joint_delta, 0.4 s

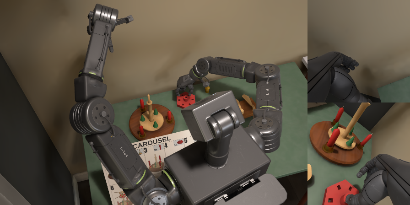R joints 73 48 -93 75 115 -46 -51, 570 -214 85, -4 3 -100, 45 89 1, 26, tips 13 13 105, 13 65 105, 5 37 62, -8 34 55, -18 33 50. L joints 145 16 -120 62 117 -77 38, 581 100 587, 0 0 -100, -100 0 0, 81, tips 13 10 103, 18 -89 104, 3 -90 105, -11 -90 102, -24 -88 86. Torso joints 724. Base. Camera -310 340 1439, 54 -24 -80, -48 -87 -6

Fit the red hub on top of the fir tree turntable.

R485498497475491526471501t500501500i500500500m500500500r500500500l500500499 L500500500499500499499500 B500500500
